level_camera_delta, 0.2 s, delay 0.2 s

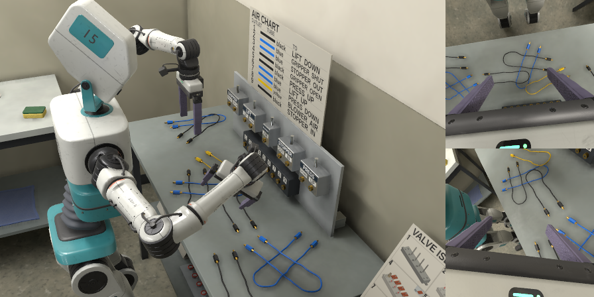R 9 930 1251, -29 76 58, 85 48 -21, 128. L -105 826 1521, 0 100 0, -39 0 92, 128. Base. Camera 2010, 0 52 85, 100 -1 0

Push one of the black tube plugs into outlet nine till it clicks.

R508548556468538538500 L500500500500500500500
